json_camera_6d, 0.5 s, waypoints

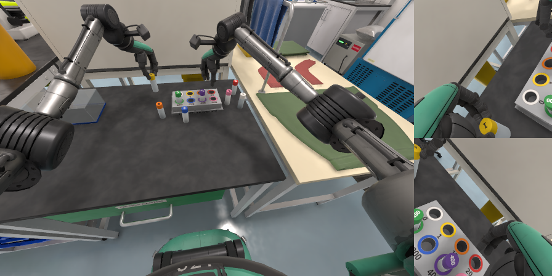R 9 -244 582, 0 63 77, -42 -70 58, 42, tips 15 19 124, 24 75 125, 7 75 125, -10 40 66, -22 39 59. L -228 -259 562, -2 62 79, -28 75 -60, 18, tips 15 -29 124, 23 -62 125, 6 -61 125, -10 -43 56, -22 -42 51. Base. Head -8 42. Camera 1249, 2 -62 -78
{"right": {"position": [0.009, -0.244, 0.582], "rotation": [-0.907, 0.327, -0.265, -0.421, -0.700, 0.577], "gripper": 0.042, "thumb": [0.015, 0.019, 0.124], "index": [0.024, 0.075, 0.125], "middle": [0.007, 0.075, 0.125], "ring": [-0.010, 0.040, 0.066], "little": [-0.022, 0.039, 0.059]}, "left": {"position": [-0.228, -0.259, 0.562], "rotation": [0.958, 0.236, -0.160, -0.284, 0.750, -0.597], "gripper": 0.018, "thumb": [0.015, -0.029, 0.124], "index": [0.023, -0.062, 0.125], "middle": [0.006, -0.061, 0.125], "ring": [-0.010, -0.043, 0.056], "little": [-0.022, -0.042, 0.051]}, "base": [0.000, 0.000, 0.000], "head": [-0.138, 0.733]}

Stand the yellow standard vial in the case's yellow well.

{"right": {"position": [0.126, -0.300, 0.638], "rotation": [-0.949, 0.237, -0.208, -0.315, -0.739, 0.595], "gripper": 0.043, "thumb": [0.015, 0.018, 0.124], "index": [0.024, 0.076, 0.125], "middle": [0.007, 0.076, 0.125], "ring": [-0.010, 0.040, 0.065], "little": [-0.022, 0.039, 0.059]}, "left": {"position": [-0.087, -0.280, 0.576], "rotation": [0.968, 0.211, -0.137, -0.251, 0.763, -0.596], "gripper": 0.003, "thumb": [0.016, -0.041, 0.121], "index": [0.022, -0.056, 0.123], "middle": [0.006, -0.057, 0.123], "ring": [-0.010, -0.042, 0.056], "little": [-0.021, -0.041, 0.052]}, "base": [0.000, 0.000, 0.000], "head": [-0.138, 0.733]}
